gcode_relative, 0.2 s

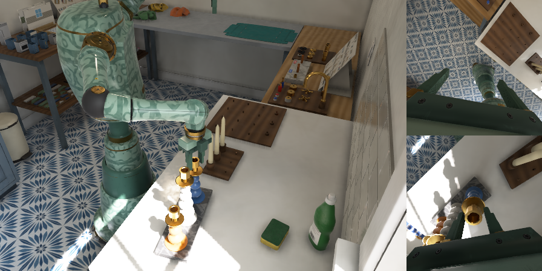R 386 -517 191, 0 0 -100, 74 68 0, 43. L 482 307 493, 1 0 -100, 0 -100 0, 110. Base. Camera 391 -1401 945, 2 81 -59, 100 -2 1

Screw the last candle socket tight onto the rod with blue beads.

T1 G91 G1 X-0.2 Y-0.2 Z0.3 A0.0 B-0.2 C11.6 S26.0
